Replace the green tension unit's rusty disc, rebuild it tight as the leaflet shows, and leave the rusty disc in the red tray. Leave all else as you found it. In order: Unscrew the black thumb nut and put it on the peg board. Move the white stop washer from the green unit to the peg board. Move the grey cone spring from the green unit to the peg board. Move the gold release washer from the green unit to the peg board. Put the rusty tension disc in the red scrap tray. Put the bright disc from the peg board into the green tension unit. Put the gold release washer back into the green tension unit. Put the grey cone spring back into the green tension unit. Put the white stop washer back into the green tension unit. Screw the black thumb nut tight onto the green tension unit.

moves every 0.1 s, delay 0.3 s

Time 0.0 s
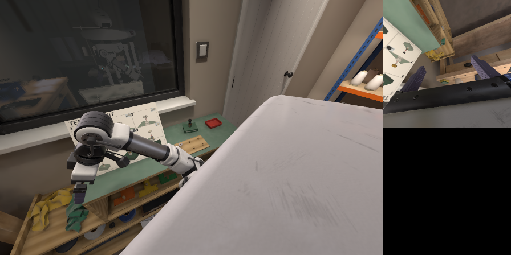C538 R412601305452587491527505404110e500616324

hold
B500498500
B501493500
B502487500
B503481500
B503475500
B504469500
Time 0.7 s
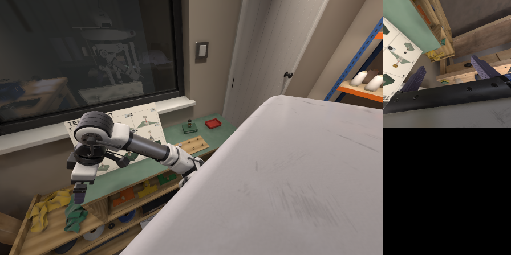C538 R412601305452587491527505404110e501616325

B505465500
B505462500
B505461500
B506460500
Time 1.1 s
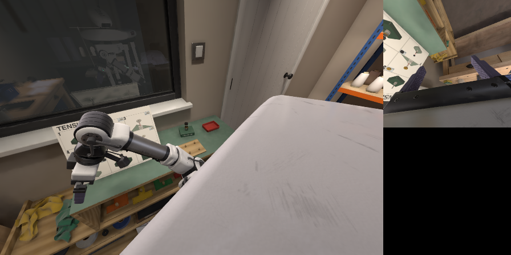C539 R417601305452587491527505404110e505617323

B506460500
B505461500
B505463500
B505467500
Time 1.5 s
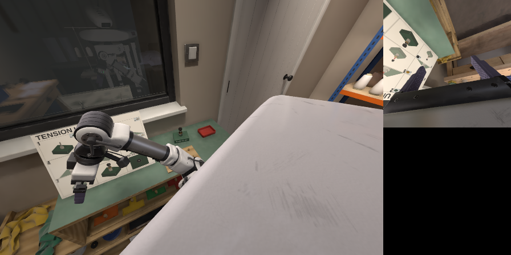C538 R414599309452587490528505404110e501614328

B504471500
B503476500
B502482500
B502488500
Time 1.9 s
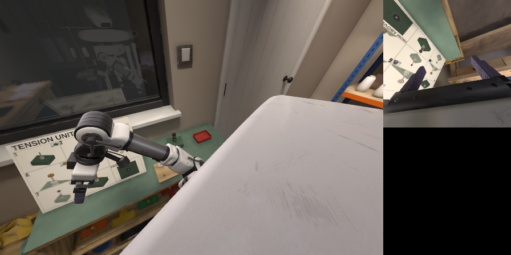C539 R416600303452587491527504404110e504615321

hold
hold
hold
hold
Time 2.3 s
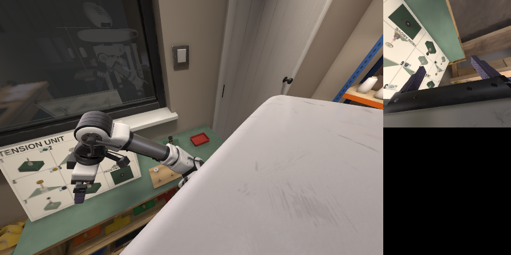C539 R417601303452587490528504404110e505616323

hold
hold
hold
hold
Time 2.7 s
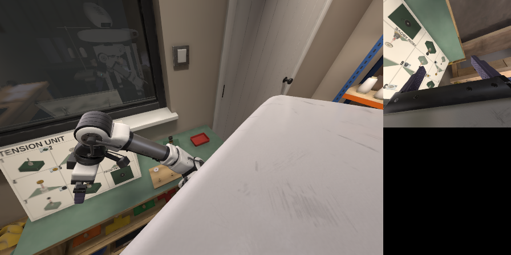C539 R417601302452587490528505404110e505616323

R500500502501499500500
R500501506503497499500e503494501
R499501510505495499500e508489503
R499502515507492498500e511484504
R500503520508490497500e514480503
R502504525510488496500e517476503
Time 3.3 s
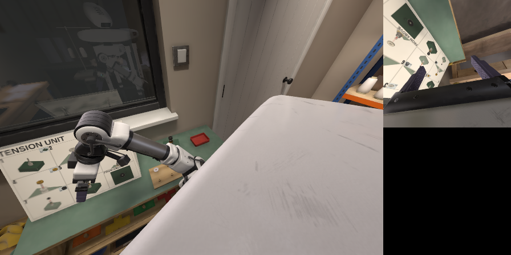C539 R417601304453588491531507405110e506615323

R504505530512487496500e520472502
R507506536513486495500e523469500
R510507541513484493500e522465499
R515509545514484492500e522464497
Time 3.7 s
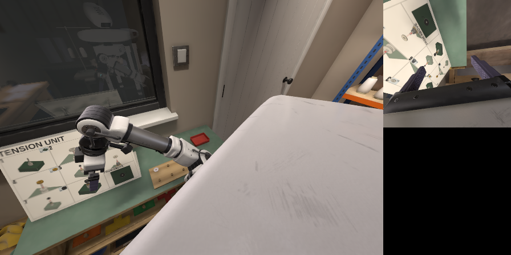C539 R417603313458591496546518413110e511607325

R520509549514484491500e525462494
R527508552514483489500
R533508553513484488500e523459489
R539508553512485488500e526454485
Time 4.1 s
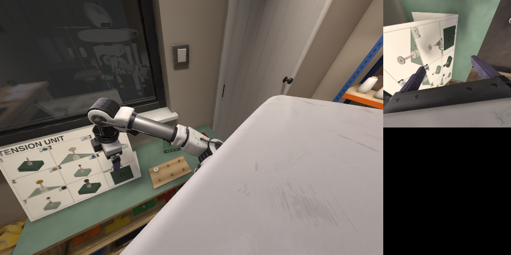C539 R422606332468594506567528432110e521592325

R545504552511485487500e522459484
R548503549510486486500e518465484
R549501545509488487500e516467483
R549497540508490487500e512469484
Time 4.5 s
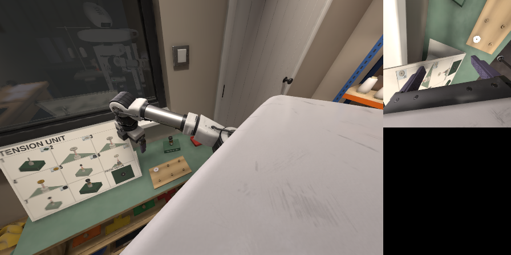C539 R437610355482597518586525456110e531575320

R546495533506491488500e509475486
R541495527505492489500e508479487
R534495521504494491500e506483489
R526496515503496493500e504487492
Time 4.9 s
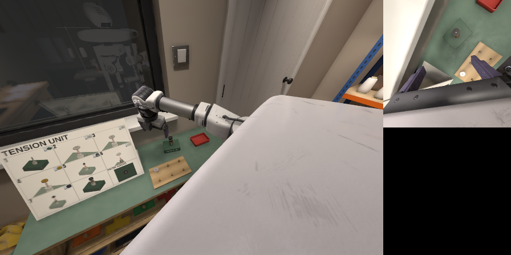C539 R458609375497596528596511474110e538561313

R516497509502498496500e502492495
R507499504
hold
R500500500
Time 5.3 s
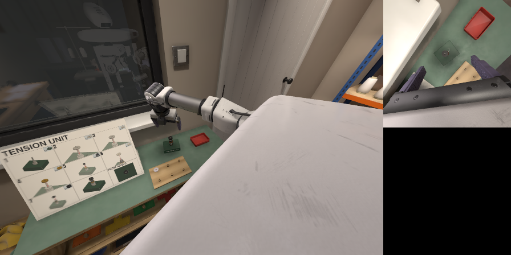C539 R471608383505594533598501483110e540553309

hold
R500500500500500500460
R498509503500500500460
R496521507500500500460
R493534511
R492542514500500500460
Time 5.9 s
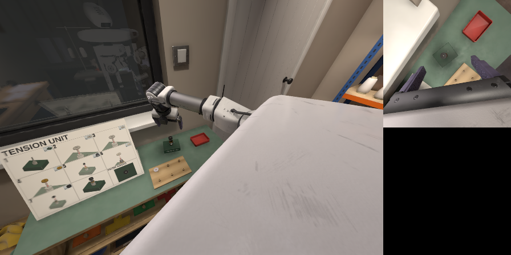C539 R472608384506594534599500483110e541552308

R493541512499499500460
R496532507500499500466
R499524502
R500520500
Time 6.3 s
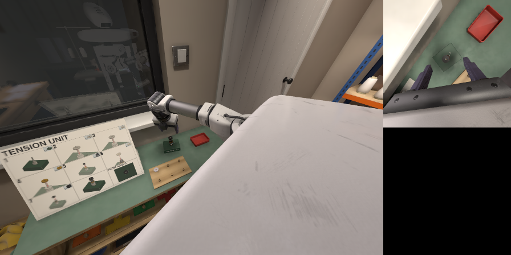C539 R469621388506594533598500483070e538559313

R500515500
R500510500
R500504500
hold
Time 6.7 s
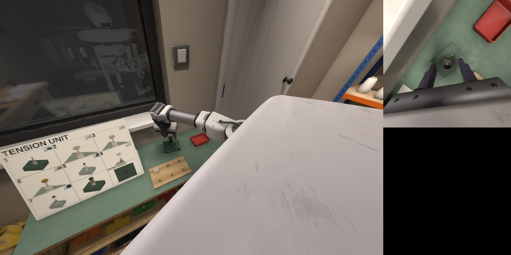C539 R469633390506594533599500484046e537565315

R500500499500500500479
hold
R500500500
hold
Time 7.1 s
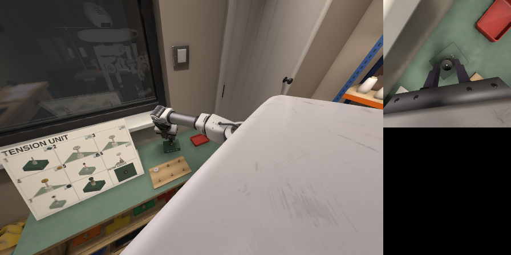C539 R469635390506594534599500484036e537566316

hold
hold
hold
hold
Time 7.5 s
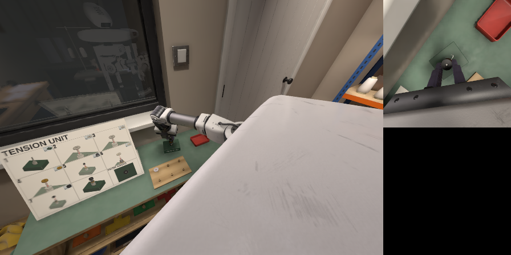C539 R468636390506594534599500484024e537566315

R500497500
R500494500
R500491500
R500489500
R500488500
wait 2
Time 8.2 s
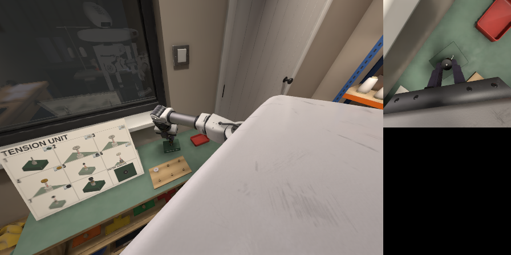C539 R469635389506594533599500484024e537566315

R500489499
hold
hold
R500495498
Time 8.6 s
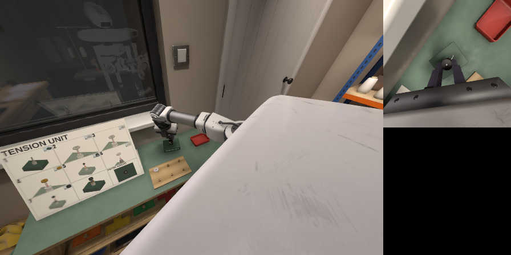C539 R469634389506594533599500484024e537565315

hold
hold
hold
R501494496
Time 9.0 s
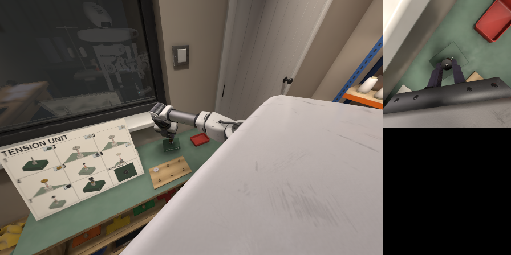C539 R469633389506594533599500484024e537565315

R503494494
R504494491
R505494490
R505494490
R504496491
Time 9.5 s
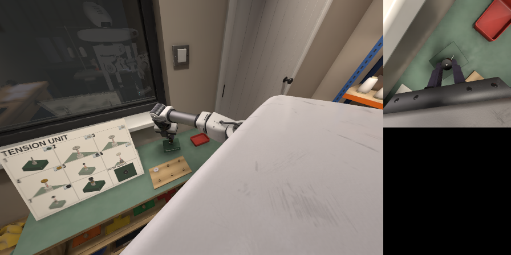C539 R469633388506594533599500484024e538564314

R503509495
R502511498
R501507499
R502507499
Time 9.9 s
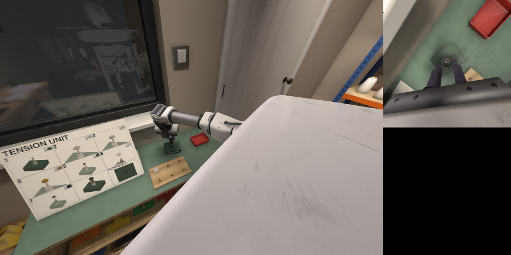C539 R471631385505594534599500484026e540563312

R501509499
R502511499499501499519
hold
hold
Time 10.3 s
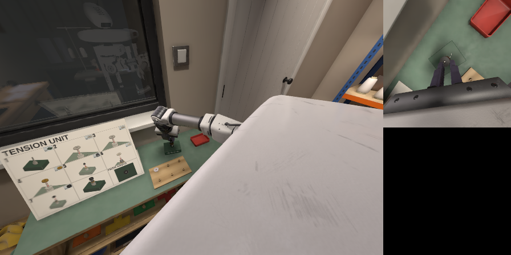C539 R471633385505594534599501484015e541564312

hold
hold
R496511501498499500500
hold
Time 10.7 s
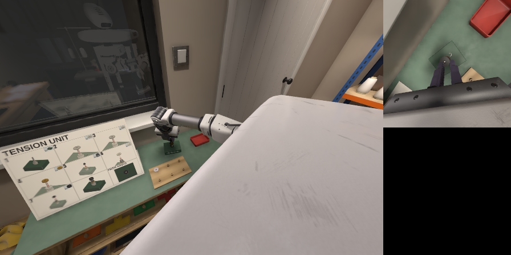C539 R471633385506593535599500483018e541564312

hold
hold
hold
R500509502496500500500
